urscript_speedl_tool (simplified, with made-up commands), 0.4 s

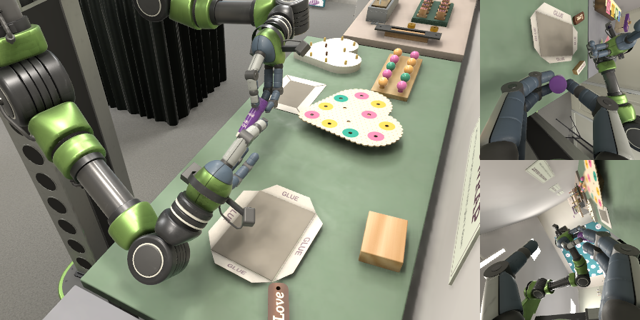R 9 411 530, 57 -10 81, -25 93 29, 69, tips 0 -44 146, 12 43 147, -12 43 147. L 26 437 693, -20 68 -70, -50 -69 -53, 16, tips 0 16 144, 12 -17 146, -12 -17 146. Base. Camera 601, -2 65 76, 100 3 0

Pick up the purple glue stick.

right: speedl(in_tool([0.000, 0.000, 0.000, 0.00, 0.00, 0.00]), a=5)
right: rq_move(114)
right: set_thumb([0.000, 0.000, 0.000])
right: set_index([0.000, 0.000, 0.000])
right: set_middle([0.000, 0.000, 0.000])
left: speedl(in_tool([0.073, 0.020, -0.010, -0.45, 0.04, -0.56]), a=5)
left: rq_move(254)
left: set_thumb([0.000, 0.002, 0.004])
left: set_index([0.000, 0.002, -0.002])
left: set_middle([0.000, 0.000, 0.000])
set_base([0.000, 0.000, 0.000])
